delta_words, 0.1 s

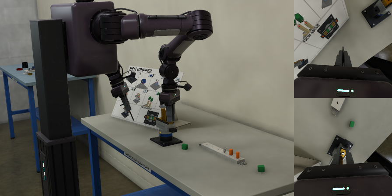R 79 507 1823, 0 100 0, -46 0 -89, 16. L -115 511 2061, 33 94 -8, -22 -1 -98, 5. Base. Camera 621, -1 22 98, 100 5 0

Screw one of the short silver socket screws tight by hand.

R right 0 ccw 2 close 16 L right 0 tipaway 0 close 4 B500500500
